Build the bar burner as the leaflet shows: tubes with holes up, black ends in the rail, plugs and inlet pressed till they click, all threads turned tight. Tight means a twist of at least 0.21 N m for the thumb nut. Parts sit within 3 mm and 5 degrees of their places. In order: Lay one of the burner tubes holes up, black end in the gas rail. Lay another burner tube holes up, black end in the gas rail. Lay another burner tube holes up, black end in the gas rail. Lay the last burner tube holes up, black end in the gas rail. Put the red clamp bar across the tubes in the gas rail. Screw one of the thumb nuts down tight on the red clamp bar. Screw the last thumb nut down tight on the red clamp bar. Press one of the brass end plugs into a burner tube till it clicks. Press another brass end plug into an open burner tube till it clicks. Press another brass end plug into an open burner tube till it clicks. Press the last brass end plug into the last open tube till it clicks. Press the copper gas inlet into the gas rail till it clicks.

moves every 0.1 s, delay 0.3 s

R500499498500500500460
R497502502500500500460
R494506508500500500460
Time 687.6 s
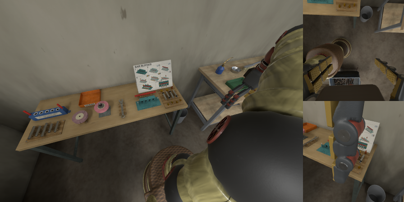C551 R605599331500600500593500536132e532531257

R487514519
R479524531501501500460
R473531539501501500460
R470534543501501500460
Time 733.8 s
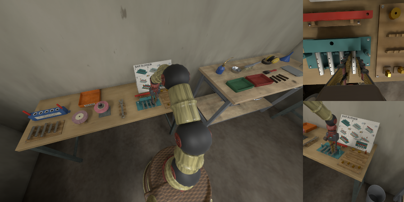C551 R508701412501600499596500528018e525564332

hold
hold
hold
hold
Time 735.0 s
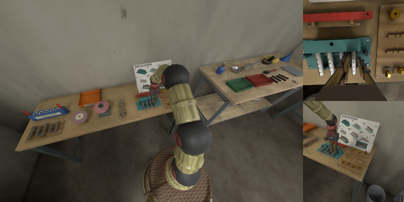C551 R509701412500600499596500528025e525564333

R496477504500492500500
R492479509500483500500
R484484520500469500500
R477491527500456500500
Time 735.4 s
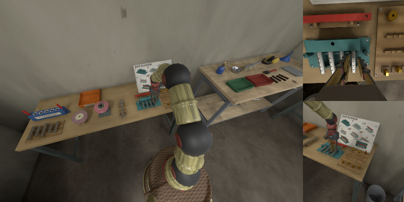C551 R508696413500600499595500531025e525562331

R472496532500449500500
R471499533500445500500
R472501532500445500500
R474501530501449501500
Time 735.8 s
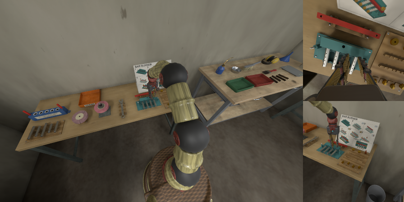C551 R500691423500600499567500574028e521567337

R478502525501458501500
R484502518501468501500
R491504510501481501500
R496504505501491501500
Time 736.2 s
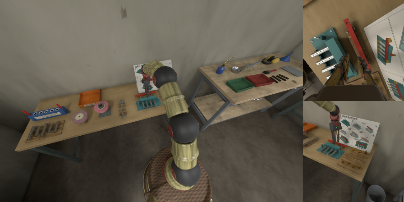C551 R488692436501600499495501600028e515577346

hold
R501500499501499500500
hold
R501499499500500500500
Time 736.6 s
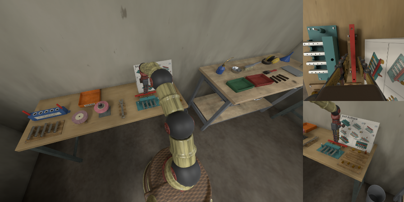C551 R485695441500600499470501595028e513581349

hold
hold
R501501498500501500500
R502505497500502500500
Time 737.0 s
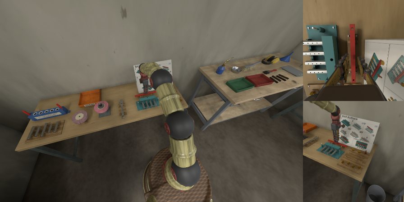C551 R485695441500600500470500595028e513581349

R502509497
R502511498
R501509499
R501505500
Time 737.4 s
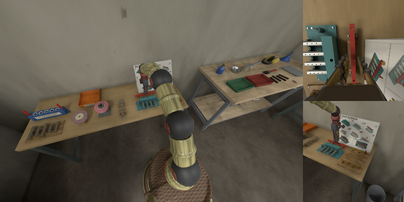C551 R485697440500600500471501596028e513582349

hold
R501499499
R501498498500500500472
hold
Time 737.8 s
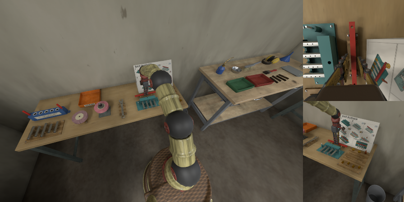C551 R485701440500600499471501596028e513583350

hold
hold
hold
hold
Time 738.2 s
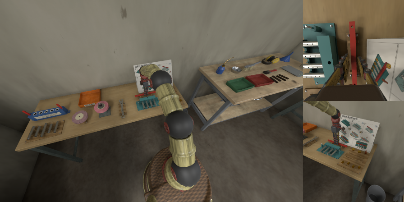C551 R485701440500600499471501596028e513583350

hold
hold
hold
hold
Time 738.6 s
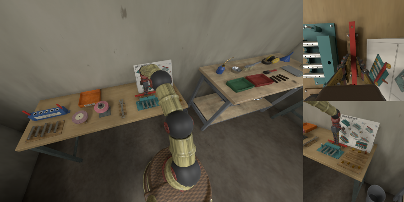C551 R485701440500600499471501596018e513583350

R501492497
R503485492
R507478480501500501500
R511475466
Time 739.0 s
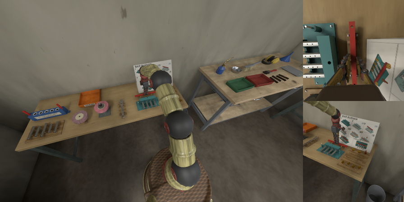C551 R485701440500600499471501596018e513583349

R514476456
R514479455
R512485461
R510490469
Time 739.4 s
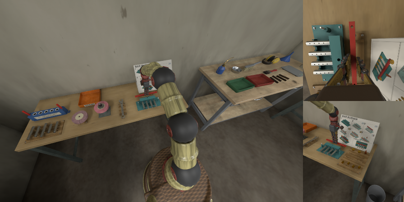C551 R488693429499600501471499596018e517569338

R507498481
R504503491
hold
hold
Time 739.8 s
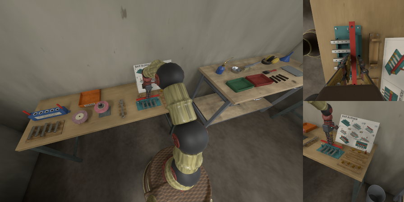C551 R493688415500600501471499596018e519560329

hold
hold
hold
hold
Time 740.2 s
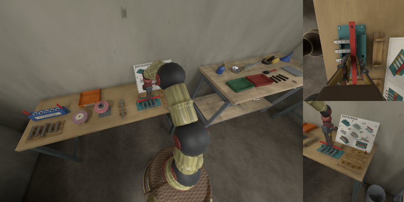C551 R493689413500600500471500596018e520561329

R500499499
hold
R500499499
R500500499
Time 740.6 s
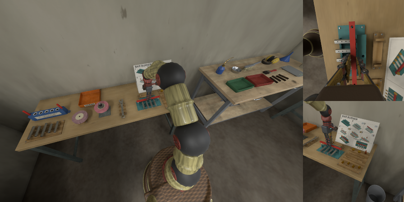C551 R493689413500600500471500596018e519561329

R500501499
R501502500
R501502500
R501503499
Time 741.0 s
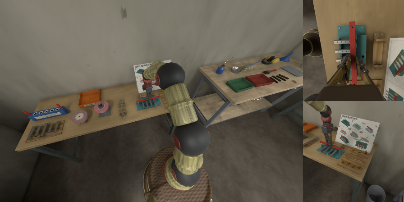C551 R493690413500600500471500596018e519561330

R501503499500500500500
R501503499
R501502500
R501503499
